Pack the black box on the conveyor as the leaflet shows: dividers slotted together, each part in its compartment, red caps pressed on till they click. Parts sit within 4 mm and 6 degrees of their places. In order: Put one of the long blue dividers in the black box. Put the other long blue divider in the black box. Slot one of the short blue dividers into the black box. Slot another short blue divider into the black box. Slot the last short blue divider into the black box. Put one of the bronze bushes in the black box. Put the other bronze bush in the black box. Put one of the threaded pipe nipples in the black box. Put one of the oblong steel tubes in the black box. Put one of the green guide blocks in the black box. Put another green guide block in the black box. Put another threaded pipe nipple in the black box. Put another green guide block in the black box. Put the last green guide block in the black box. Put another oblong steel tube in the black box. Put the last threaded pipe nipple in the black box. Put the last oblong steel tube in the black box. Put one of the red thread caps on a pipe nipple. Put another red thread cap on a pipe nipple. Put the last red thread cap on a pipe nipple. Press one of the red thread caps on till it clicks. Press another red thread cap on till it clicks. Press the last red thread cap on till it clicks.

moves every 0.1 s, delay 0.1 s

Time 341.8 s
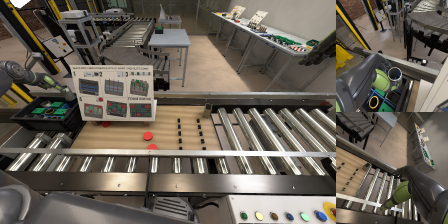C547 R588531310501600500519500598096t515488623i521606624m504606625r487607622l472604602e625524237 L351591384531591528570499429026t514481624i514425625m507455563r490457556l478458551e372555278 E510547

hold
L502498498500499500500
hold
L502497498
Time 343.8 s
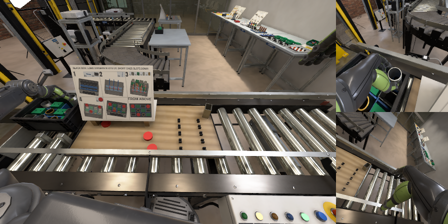C547 R588531310501600500519500598096t515488623i521606624m504606625r487607622l472604602e625524237 L352608384534588533571499429026t514481624i514425625m507455563r490457556l478458551e372558277 E510547

L501499499501500500500
L501500498
L501503498501500499500
L500508497502500499500
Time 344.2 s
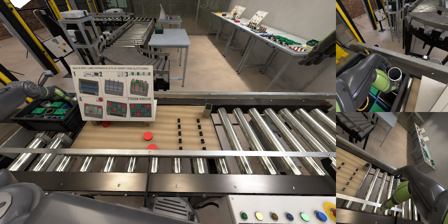C547 R588531310501600500519500598096t515488623i521606624m504606625r487607622l472604602e625524237 L352609384534588533571500429026t514481624i514425625m507455563r490457556l478458551e372559277 E510547

L500516497
L500521497
L500522498
L500520499
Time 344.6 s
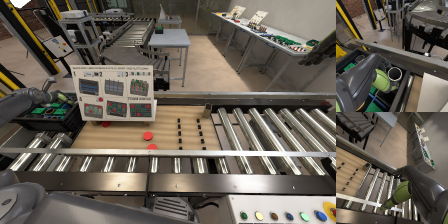C547 R588531310501600500519500598096t515488623i521606624m504606625r487607622l472604602e625524237 L351617384535587535571500429026t514481624i514425625m507455563r490457556l478458551e372560277 E510547

L501513499
L501505498
hold
hold
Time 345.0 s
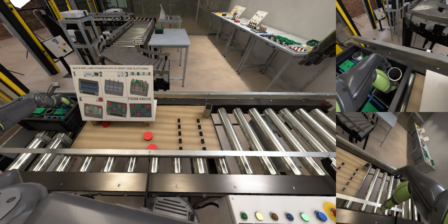C547 R588531310501600500519500598096t515488623i521606624m504606625r487607622l472604602e625524237 L351623384535587535571500429026t514481624i514425625m507455563r490457556l478458551e373563278 E510547

hold
L501498499
hold
hold
L501498499499500500500
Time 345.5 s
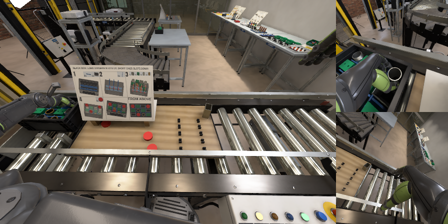C547 R588531310501600500519500598096t515488623i521606624m504606625r487607622l472604602e625524237 L351623384535587535571500429026t514481624i514425625m507455563r490457556l478458551e373563279 E510547

hold
L501499500
L500499499500500501500
L501499499t502486498i502514498
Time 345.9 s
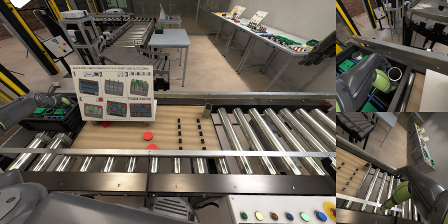C547 R588531310501600500519500598096t515488623i521606624m504606625r487607622l472604602e625524237 L351623384535587534571499429026t515481624i514425625m507455563r490457556l478458551e373563279 E510547

Lt501495499i501505499
Lt500501500i500499500
Lt500503500i500497500
Lt500503500i500497500
hold
Lt500502500m500500501r500501501l500500501
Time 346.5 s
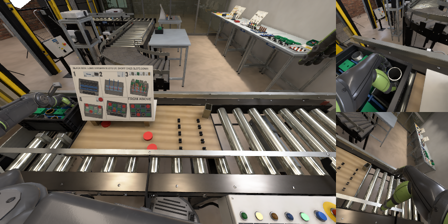C547 R588531310501600500519500598096t515488623i521606624m504606625r487607622l472604602e625524237 L351624384534588534571500429031t515484624i514421625m507455563r490457556l478458551e373563280 E510547

Lm500501505r500502504l500502504
Lm500502507l500501503
Lm500502508r500501507l501502505
Lm500500506r500501505l501500503
Lm500499504r500500504l500500503
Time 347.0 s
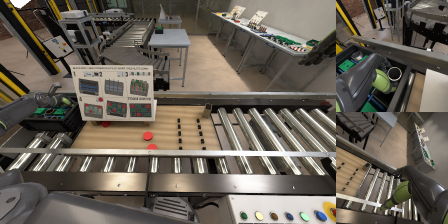C547 R588531310501600500519500598096t515488623i521606624m504606625r487607622l472604602e625524237 L351624384534588534571500429031t515485624i514421625m507457570r490459560l478460554e373563280 E510547

Lr500500502l500500502
L500497499r500500502
L500490499m500500501l500500501
L501481498t500506500i500494500l500500501
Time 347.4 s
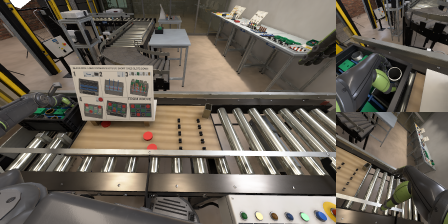C547 R588531310501600500519500598096t515488623i521606624m504606625r487607622l472604602e625524237 L351624384534588534571500429032t515485624i514421625m506456573r490459564l478460557e373563280 E510547

L503470495500501500500t500511500i500489500r500500501
L506462490499502499500
L512466478497504498500t501509500
L519475466496506498500t503509500l501501501
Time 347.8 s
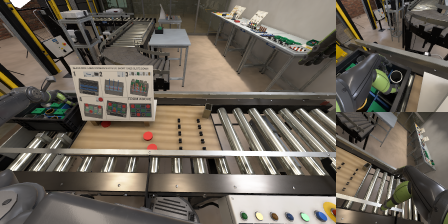C547 R588531310501600500519500598096t515488623i521606624m504606625r487607622l472604602e625524237 L352613382535588533570499428041t513490624i514412625m506456574r490460566l478460559e371559275 E510547

L522483457495507498500t501503500
L525488452495509497500
L525491450494509497500t500499500e493484460
L525492450494509497500
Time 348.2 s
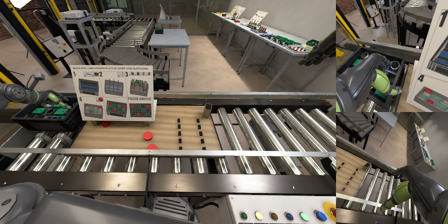C547 R588531310500600500519500598096t515488623i521606624m504606625r487607622l472604602e625524237 L361605366539589523562493422050t515498624i514410625m506456574r490460566l479461560e366551260 E510547

L526492450494509496500
L526492450494510497500
L528491453494509497500
L531492458495509497500
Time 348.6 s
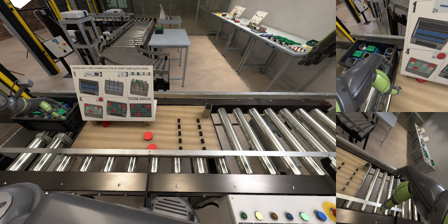C547 R588531310501600500519500598096t515488623i521606624m504606625r487607622l472604602e625524237 L371602344544589511551484416049t515497624i514410625m506456574r490460566l479461560e365545243 E510547

L538494472496508498500
L546496486497508500500
L552497498498507501500e499501507
L556498504499507501500
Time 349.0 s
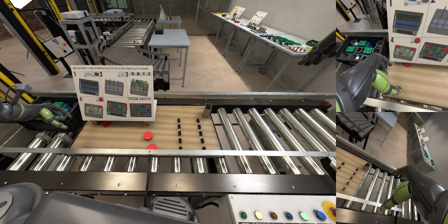C547 R588531310501600500519500598096t515488623i521606624m504606625r487607622l472604602e625524238 L384599332546589501542479412049t515497624i514410625m506456574r490460566l479461560e367541235 E510547

L558498507499506501500
L558499507499506501500
L557499507499506501500
L558499506499506501500
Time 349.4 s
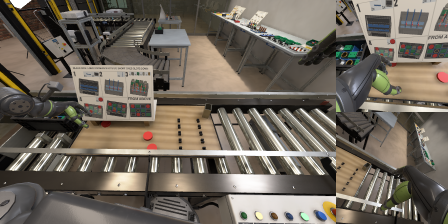C547 R588531310501600500519500598096t515488623i521606624m504606625r487607622l472604602e625524237 L410599333544590495533478408049t515497624i514410625m506456574r490460566l479461560e365543243 E510547

L557498506500506501500
L557498506500506502500
L558499506499506502500
L558499506499506502500
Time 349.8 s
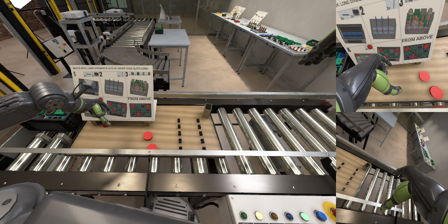C547 R588531310501600500519500598096t515488623i521606624m504606625r487607622l472604602e625524237 L434599335541591490526478406049t515497624i514410625m506456574r490460566l479461560e366551262 E510547

L557499506500506502500e524523558
L557498506500506501500e529518556
L557498505500506501500e536516555
L557499505500506502500e542515553
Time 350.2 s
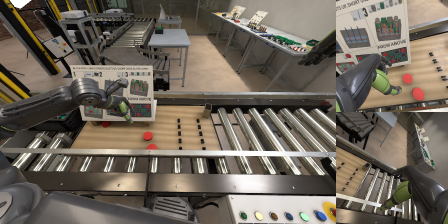C547 R588531310501600500519500598096t515488623i521606624m504606625r487607622l472604602e624524237 L459599338538591486518478404049t515497624i514410625m506456574r490460566l479461560e377561287 E510547

L558499505500507502500e545512549
L556499505500506502500
L556499505500506502500
L556498505500506502500
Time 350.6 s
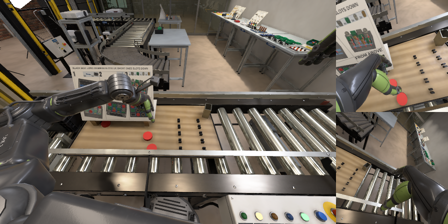C547 R588531310500600500519500598096t515488623i521606624m504606625r487607622l472604602e624524237 L482599340534592482510478403049t515497624i514410625m506456574r490460566l479461560e396566307 E510547

L554499505500506501500
L549499505500505501500e547498521
L537499503500504501500e535497514
L523499501e524497508
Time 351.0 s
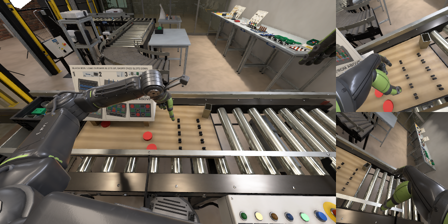C547 R588531310500600500519500598096t515488623i521606624m504606625r487607622l472604602e624524237 L505599342530593478502477403049t515497624i514410625m506456574r490460566l479461560e417567319 E510547

L510499500
hold
hold
hold
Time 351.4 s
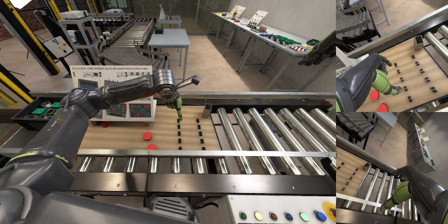C547 R587531310500600500519500598096t515488623i521606624m504606625r487607622l472604602e624524237 L512599342529593478500477403049t515497624i514410625m506456574r490460566l479461560e424567321 E510547

hold
hold
L498499500
L496499500
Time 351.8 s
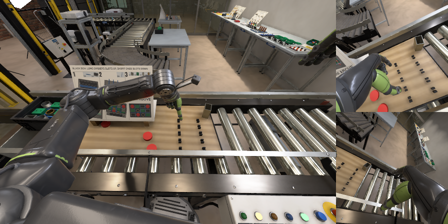C547 R588531310500600500519500598096t515488623i521606624m504606625r487607622l472604602e624524237 L512599342529593478501477403049t515497624i514410625m506456574r490460566l479461560e424567321 E510547

hold
hold
hold
hold
